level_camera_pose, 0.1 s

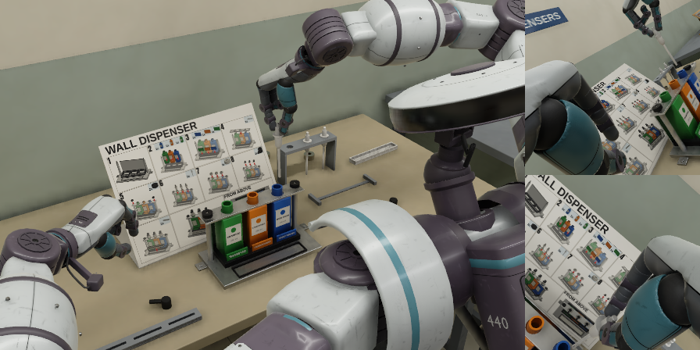R 24 558 1137, 1 100 1, -70 -1 71, 0, tips 21 43 153, 25 71 155, 9 56 78. L -273 657 853, 19 81 55, -27 58 -77, 4, tips 21 -41 153, 24 -76 155, 8 -54 93. Base. Camera 1671, -1 52 85, 100 2 0
R506640534501600501430499571000t500500500i500500500m500500500 L432664463519581555473558423004t500500500i500500500m500500500 B500500500

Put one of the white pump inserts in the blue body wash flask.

R506642532501600500429500570000t501511497i501489496 Lt500499500
